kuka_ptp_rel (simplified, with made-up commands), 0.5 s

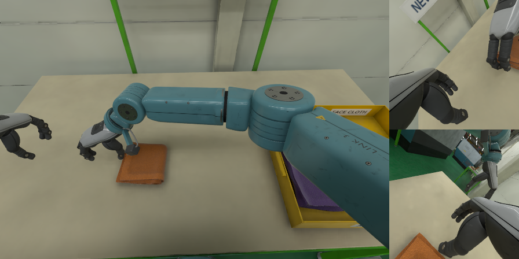R joints 80 -9 -92 66 85 -43 -17, 430 219 96, 1 10 -99, 4 99 10, 61, tips 15 9 124, 21 85 126, 4 85 126. L joints 9 69 -2 117 61 -63 15, 455 390 134, -1 1 -100, -98 21 1, 47, tips 15 -16 124, 21 -78 125, 4 -77 125. Torso joints 306. Base. Head -5 52. Camera 144 -6 555, 62 -5 -79, -8 -100 0

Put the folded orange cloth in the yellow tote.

R: PTP_REL {A1 -0.95, A2 17.26, A3 -1.50, A4 17.23, A5 -2.81, A6 4.16, A7 3.11}
R: GRIP(43.2)
R: SET_thumb({thumb_x 0.1, thumb_y 3.0, thumb_z 0.1})
R: SET_index({index_x 0.0, index_y -5.6, index_z 0.0})
R: SET_middle({middle_x 0.0, middle_y -4.4, middle_z 0.1})
L: PTP_REL {A1 -0.15, A2 0.04, A3 0.12, A4 -0.03, A5 0.07, A6 0.09, A7 -0.06}
L: GRIP(46.3)
